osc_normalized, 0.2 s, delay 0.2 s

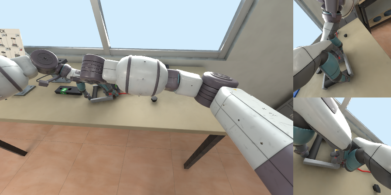R 714 165 25, 2 -6 -100, 99 -10 2, 4, tips 9 52 150, 29 73 154, 6 79 159. L 696 245 36, 4 -19 -98, -19 96 -19, 70, tips 22 -4 153, 30 -101 154, 6 -88 152. Base. Camera 252 -4 442, 71 -2 -70, -3 -100 0

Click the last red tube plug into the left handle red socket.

[0.008, -0.033, -0.003, 0.004, 0.002, 0.094, 1.00, -0.008, -0.009, 0.016, 0.000, 0.000, 0.000, 0.000, 0.000, 0.000, -0.005, 0.033, 0.028, 0.000, 0.000, 0.000, 0.00, -0.005, 0.065, 0.012, 0.000, -0.043, 0.006, 0.000, -0.034, 0.007, 0.000, 0.000, 0.000]
